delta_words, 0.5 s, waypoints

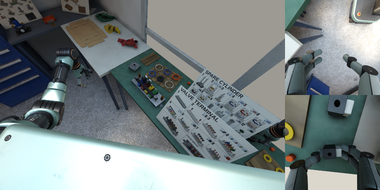R 691 765 135, 0 100 0, -76 0 65, 39, tips 0 -28 145, 12 28 146, -12 28 146. L -388 642 481, 1 100 0, -15 0 -99, 53, tips 0 36 145, 12 -34 146, -12 -35 146. Base. Camera 788, 0 86 51, 100 0 0

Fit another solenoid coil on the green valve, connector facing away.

R right 8 up 54 away 18 tipaway 1 ccw 1 close 15t500513497i500489498m500489498 L right 0 tipaway 0 open 1t500500500i500500500m500500500 B500500500
